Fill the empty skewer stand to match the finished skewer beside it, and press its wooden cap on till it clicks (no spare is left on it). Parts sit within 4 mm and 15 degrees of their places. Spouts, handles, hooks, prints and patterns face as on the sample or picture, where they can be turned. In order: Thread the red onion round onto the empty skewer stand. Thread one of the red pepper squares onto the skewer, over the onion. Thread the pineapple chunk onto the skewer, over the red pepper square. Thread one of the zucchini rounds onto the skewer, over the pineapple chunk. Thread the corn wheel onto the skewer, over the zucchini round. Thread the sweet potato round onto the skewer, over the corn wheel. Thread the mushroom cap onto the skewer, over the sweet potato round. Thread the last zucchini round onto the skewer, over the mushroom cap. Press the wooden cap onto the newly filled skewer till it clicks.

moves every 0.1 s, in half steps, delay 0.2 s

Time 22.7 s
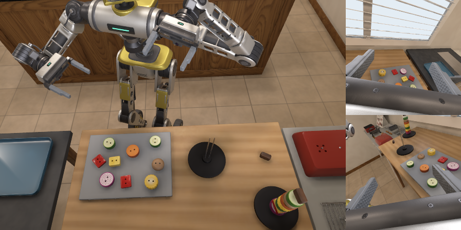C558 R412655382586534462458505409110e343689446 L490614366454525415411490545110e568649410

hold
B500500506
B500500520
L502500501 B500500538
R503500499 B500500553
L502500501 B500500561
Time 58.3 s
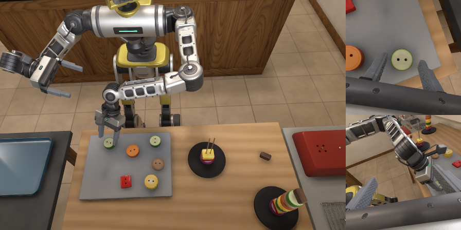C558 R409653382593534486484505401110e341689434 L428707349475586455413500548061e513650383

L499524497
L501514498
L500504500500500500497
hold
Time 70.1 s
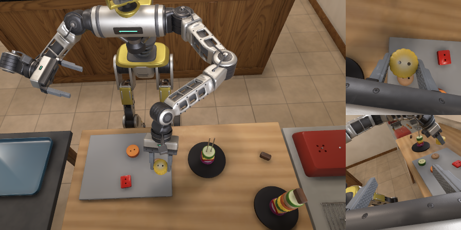C558 R409653382593534486484505401110e341689434 L487691315493586449401500513049e541645391

L591436564502494501500
L589438563503494499500
L589438563501494498500
L588438561500494500500
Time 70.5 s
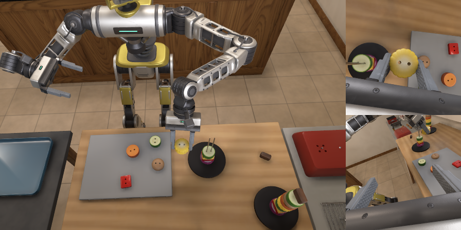C558 R409653382593534486484505401110e341689434 L506677329495585448400500509049e559640404

L581444556
L568454547503496499500
L547468533
L529480519
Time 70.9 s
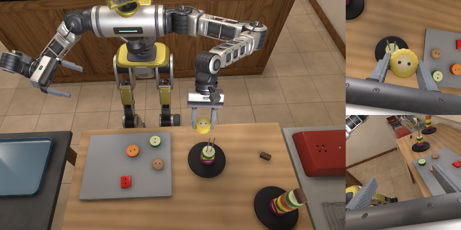C558 R409653382593534486484505401110e341689434 L523665341497585448400500505049e571638419

L515490510
hold
hold
hold
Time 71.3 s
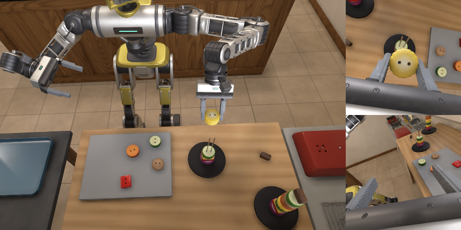C558 R409653382593534486484505401110e341689434 L529661345498586449400500504049e574638425

hold
L500500487500498500490e496490494
L500500472
L499500457
L498504448
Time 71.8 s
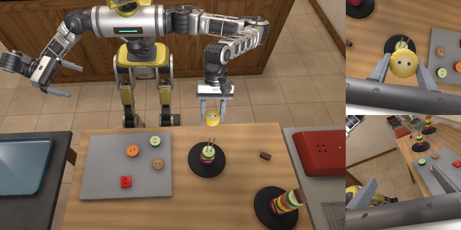C558 R409653382593534486484504401110e341689434 L529661344498586449400500503049e574637425

L500506449497498501500
L500508455
L500510470
L500512483
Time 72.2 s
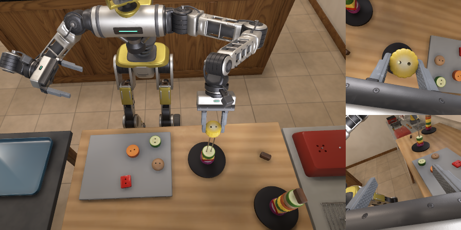C558 R409653382593534486484505401110e341689434 L529662333498586449400500503048e570636419

L500516494
L501522498
L500530500
L500538500
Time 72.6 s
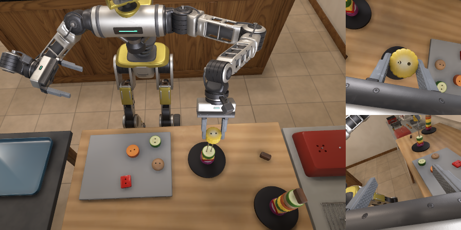C558 R409653382593534486484505401110e341689434 L529665330498585448400500503048e569637416

L500558500
L502580501
L502598501
L502602501509500499500
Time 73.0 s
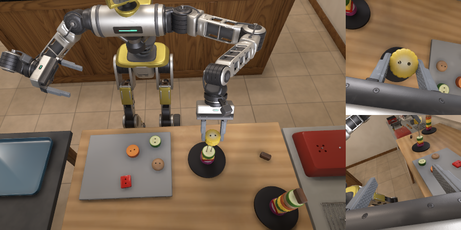C558 R409653383593534486484504401110e341689434 L529670330498584445400500502048e570639417

L502600501
L502598501
L502586501
L502574501e498514495
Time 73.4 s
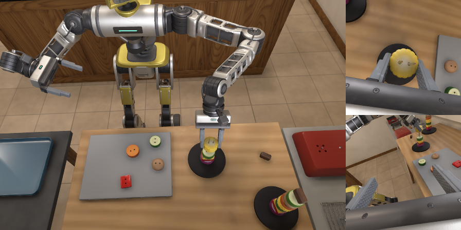C558 R409653383593534486484504401110e341689434 L529684330499584446400500502048e571643418

L501564503e498508495
L501556503
L502546501
hold
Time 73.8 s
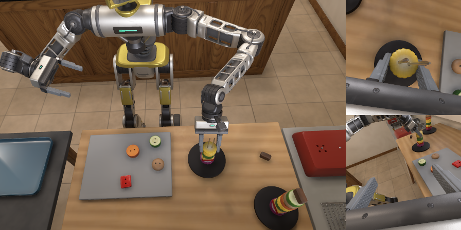C558 R409653383593534486484504401110e341689434 L529693330499584446400500502048e571645418

hold
hold
L502518501
L500508500506500500510
L500504500
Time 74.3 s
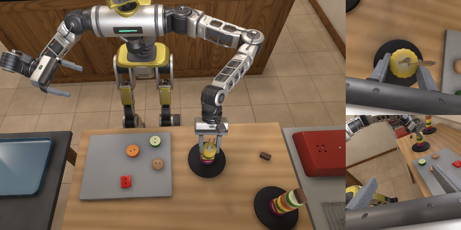C558 R409653383593534486484504401110e341689434 L529694330498584446400500503048e571646418

L500496500502500501506
L499494502
L500496504
L501492515
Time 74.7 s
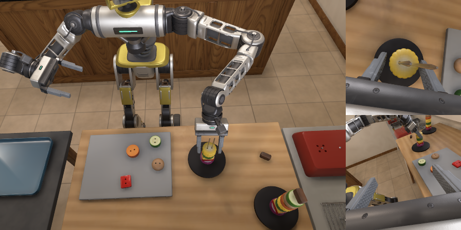C558 R409653382593534486484505401110e341689434 L529694330498586449400500503064e571646418

L499486532
L490478554
L477478568
L440494557
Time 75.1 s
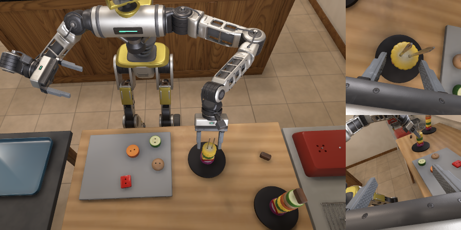C558 R409653382593534486484505401110e341689434 L528692335498586449400499502064e572645420

L404512539501500498503
L381524526e458500431
L378526518e445500419
L378526512500502500500e435504416
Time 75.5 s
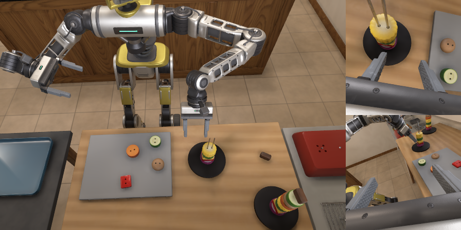C558 R409653382593534486484505401110e341689434 L514691345499586449400500502068e572645420

L376526505e422510417
L378526495e411512419
L379526487499500502503e400516426
L381524481499502502500e400512437
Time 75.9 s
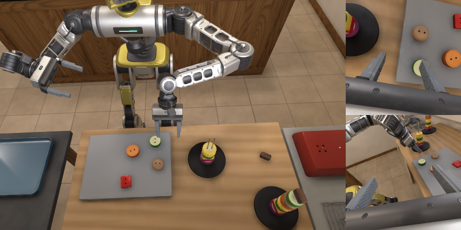C558 R409653382593534486484504401110e341689434 L487697347499586449400500503067e558646403

L386522479
L405518481
L424514486
L452510491
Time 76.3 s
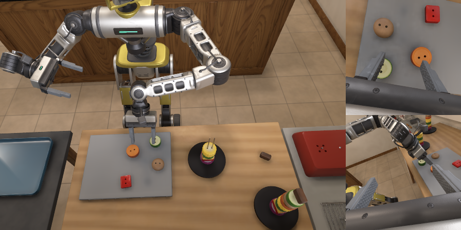C558 R409653382593534486484505401110e341689434 L463702343498586449400500504070e537649389

L472506494
L488502498
hold
hold
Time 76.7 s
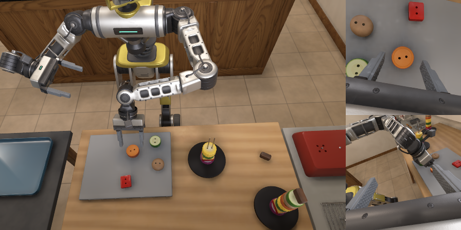C558 R409653382593534486484505401110e341689434 L454704341498586449400500504070e525651385

L500512494500500500497
L499522487500500500495
L499530485
L499532487
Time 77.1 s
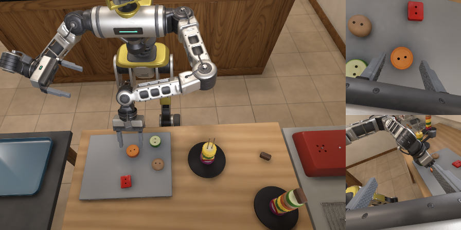C558 R409653382593534486484504401110e341689434 L453705341498586449400500504065e525651385

L500530494
L499524497
L501514498
L500506500500500500497
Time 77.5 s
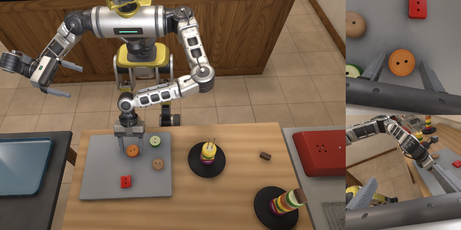C558 R409653382593534486484505401110e341689434 L453712338498586448400500504065e524655385

hold
hold
hold
hold
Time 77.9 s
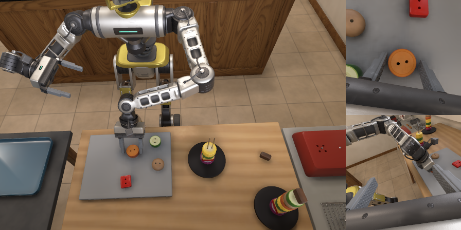C558 R409653382593534486484505401110e341689434 L453713338498586448400500504062e523656385

L500500500500500500484
hold
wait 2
L500490500500502500495
L500476500
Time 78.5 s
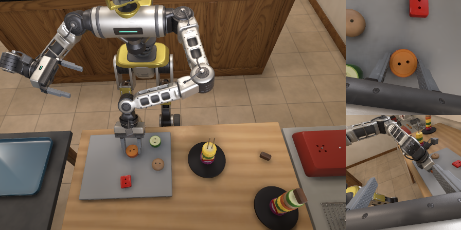C558 R409653382593534486484505401110e341689434 L453713338498586448400500504050e523656385

L504454500500504500500
L515434501500506500500
L538428501500510500500
L569434504500510500500
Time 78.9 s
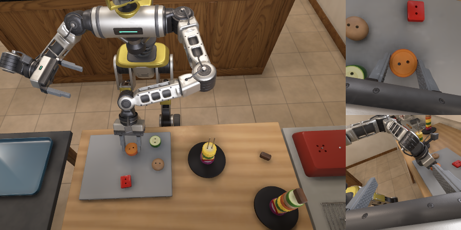C558 R409653382593534486484505401110e341689434 L454706338496586448400500506050e525653385

L594442505500510500500e593464537
L606446508501512498500
L610446507500514500500
L612448508502512501500
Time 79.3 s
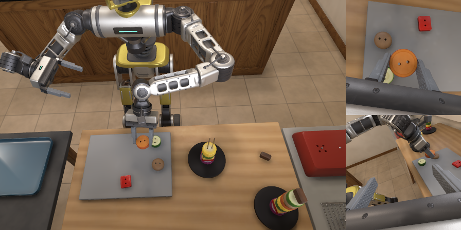C558 R409653382593534486484505401110e341689434 L469692339493586449401500514050e539646390

L610446507500512500500
L610446507501512498500
L610446507501512498500
L612446508500512500500
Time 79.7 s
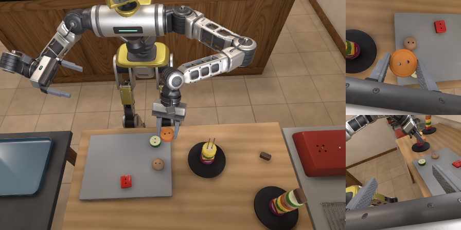C558 R409653382593534486484504401110e341689434 L493681341487586450403500524050e559642404

L610448507500512500500
L609448507501512498500
L598454507501512498500
L581460505500510500500
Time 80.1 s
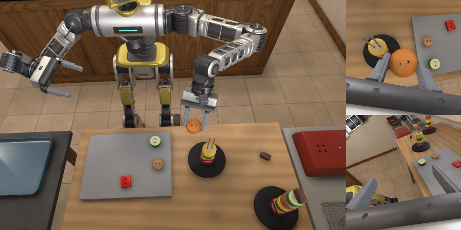C558 R409653382593534486484505401110e341689434 L517669343483586451405500532050e572640420

L558472505500506500500
L535482503500504500500
L519492501
hold
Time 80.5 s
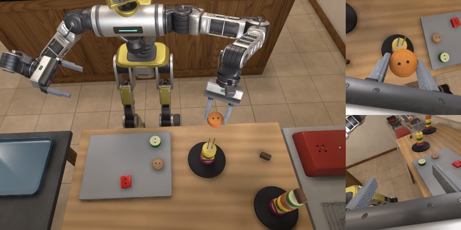C558 R409653382593534486484505401110e341689434 L532662344480586453407499538050e576640429

hold
hold
hold
L494500487500500500490
L490500475
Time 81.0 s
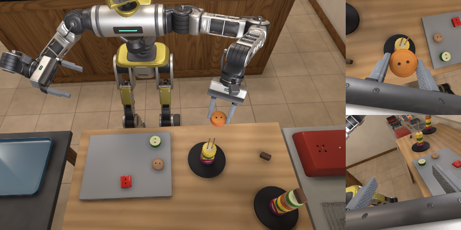C558 R409653382593534486484505401110e341689434 L534661344480586453408500538050e576640430

L485502460e483488466
L482504452
L482504452
L483508459
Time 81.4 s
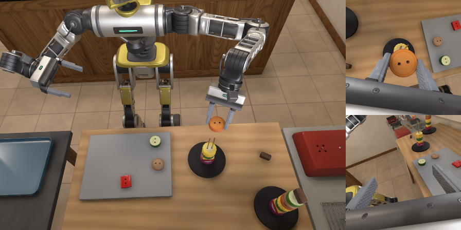C558 R409653382593534486484504401110e341689434 L532662338480586453408499539050e574639426

L489510472498498499500
L495512485
L498516493
L501522498
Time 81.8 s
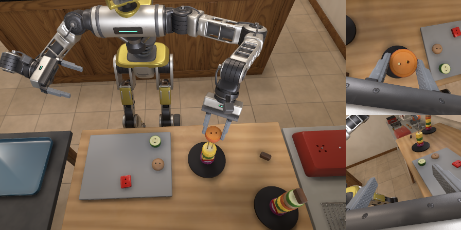C558 R409653382593534486484505401110e341689434 L528663331480586452407500538050e570638418

L500530500
L500538500
L502562501
L502584501
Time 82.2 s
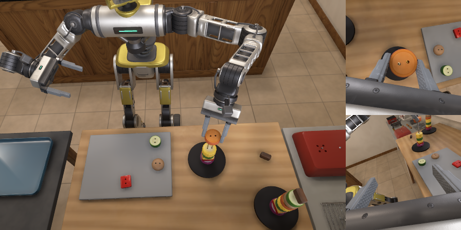C558 R409653382593534486484504401110e341689434 L528667330480585451407500538050e571640419

L502600501
L502602501
L502592501
L502580501
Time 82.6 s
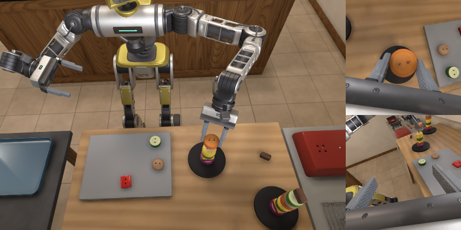C558 R409653383593534486484504401110e341689434 L528677330480584449407501538050e572643420

L502568501
L502560501
L502550501
hold
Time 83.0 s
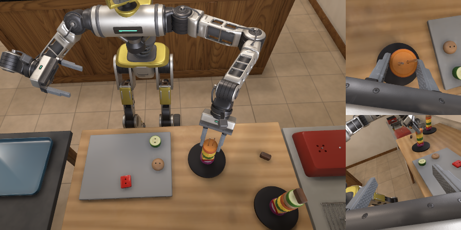C558 R409653383593534486484504401110e341689434 L528685330480584449407501538050e573646421

hold
L502522501
L502508501507500498511
L502504501
L500498500503500499509
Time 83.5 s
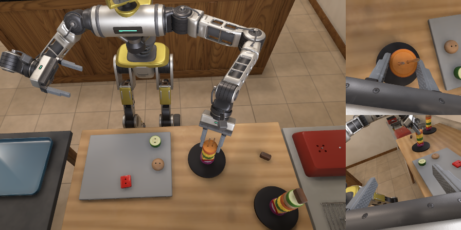C558 R409653383593534486484504401110e341689434 L528687330480584450407500538050e573646421

hold
L500496504
L506494513
L511488528
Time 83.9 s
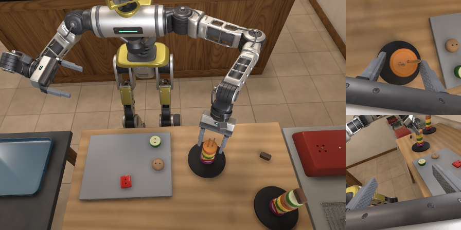C558 R409653382593534486484505401110e341689434 L528687330481586452407500538067e572646420

L514480548
L507480567
L474498574503498499500
L435520570504496500500e504498517
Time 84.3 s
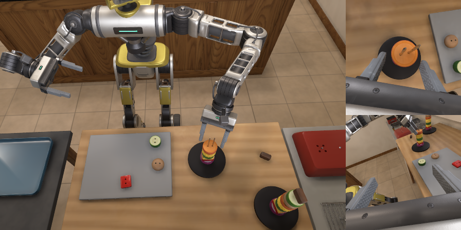C558 R409653382593534486484505401110e341689434 L530684336481586452407500538067e575645426

L409538560507494498500e494498487
L403542547505494498500e482500461
L399544518505494498500
L399544485504494500500
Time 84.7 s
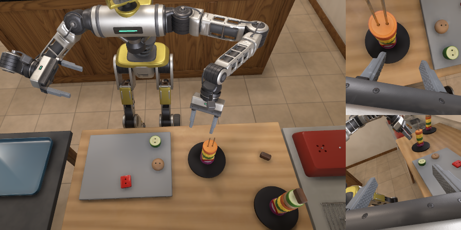C558 R409653382593534486484505401110e341689434 L519687351483587454406500535067e577645430

L408542450506494500500
L418536429506494500500
L428532419505494498500
L434528420503494499500
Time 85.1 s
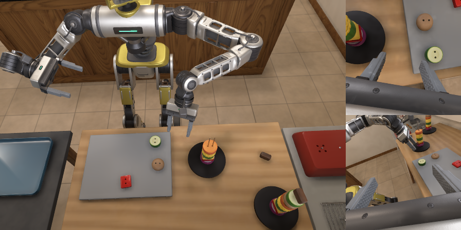C558 R409653382593534486484505401110e341689434 L498696349486589456405500531067e567647412

L445524430503494499500
L456518445e441500459
L473510464502498501500e460498474
L487504478
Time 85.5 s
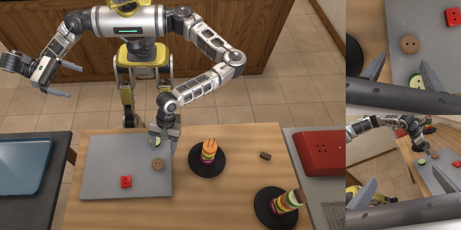C558 R409653382593534486484505401110e341689434 L484702332489590459404500526067e550650396

L495502490
hold
hold
hold
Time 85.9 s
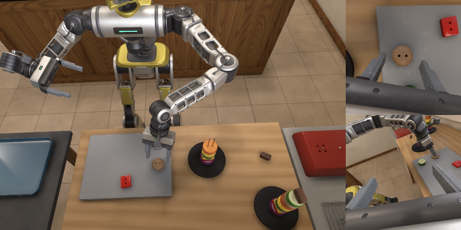C558 R409653382593534486484505401110e341689434 L480704327489591460403500525067e544650392

L498510495
L496522488500500500496
L497532486
L498534489
L498530493
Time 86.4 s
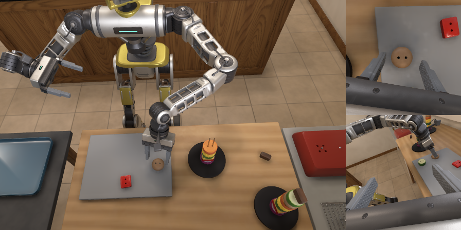C558 R409653382593534486484505401110e341689434 L480706326489591459403500526063e543651392

L499524497
L500514500
L500504500500500500497
hold
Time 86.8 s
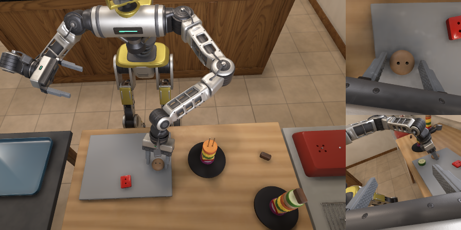C558 R409653382593534486484505401110e341689434 L479712324489591459403500526063e541654391

hold
L500500500
hold
hold
L500500500500500500485
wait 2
